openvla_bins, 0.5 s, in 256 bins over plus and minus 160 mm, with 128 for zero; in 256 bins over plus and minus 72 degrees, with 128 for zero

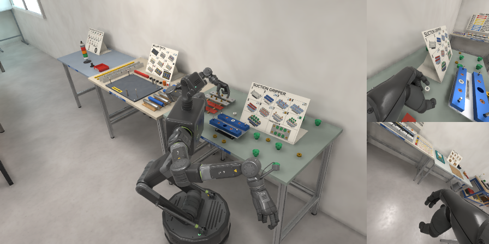R 332 384 1157, 10 83 55, 34 49 -80, 46, tips 15 16 124, 23 77 125, 6 78 126, -10 40 66, -22 39 60. L 297 -185 2140, 7 99 -13, -99 8 8, 23, tips 15 -20 125, 15 -74 126, 7 -43 74, -10 -40 66, -22 -39 59. Base. Camera 2066, -11 -83 -55

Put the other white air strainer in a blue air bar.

128 128 128 128 128 128 123 128 128 128 128 128 128 128 128 128 128 128 128 128 128 128 128 128 128 128 128 128 62 128 128 128 128 128 128 128 128 128 128 128 128 128 128 128 110 113 148
